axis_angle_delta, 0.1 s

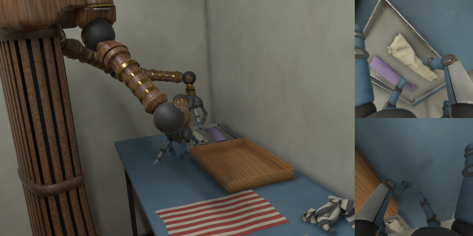R 432 -226 87, 3 24 -97, -13 96 24, 25, tips 0 -22 179, 146 0 157, 0 22 179, -146 0 158. L 802 65 108, 3 -2 -100, -90 44 -4, 70, tips 0 45 179, 146 0 157, 0 -45 179, -146 0 157. Base. Camera -579 -1548 725, 59 76 -26, 77 -63 -8

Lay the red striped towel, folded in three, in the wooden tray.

right position: 0.0 0.2 0.0; rotation: -1.00 0.09 0.02 0.1; gripper: 2.5; index: 0.0 0.0 0.0; middle: 0.0 0.1 0.1; ring: 0.0 0.0 0.0
left position: 0.0 0.2 0.0; gripper: 7.0; thumb: 0.0 0.0 0.0; index: -0.1 0.0 0.0; middle: 0.0 0.0 0.0; ring: 0.0 0.0 0.0
base: -0.1 -0.6 -0.6
